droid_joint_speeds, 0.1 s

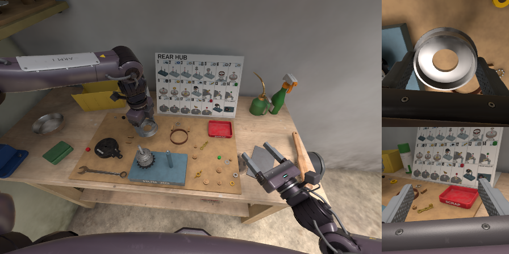R joints 74 83 -146 132 60 7 -129, 409 -196 177, 86 51 0, 51 -86 -4, 86. L joints 107 39 -117 92 -74 13 37, 525 222 131, 0 0 -100, 97 -23 0, 79. Torso joints 803. Base. Camera 132 5 628, 63 5 -78, 8 -100 0

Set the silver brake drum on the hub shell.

[-0.98, -0.87, 0.80, -0.04, 0.37, -0.54, -0.25, 0.24, 0.51, 0.07, -0.22, 0.42, -0.03, 0.29, 1.58, 0.33, 0.002, 0.000, 0.000, 0.00]
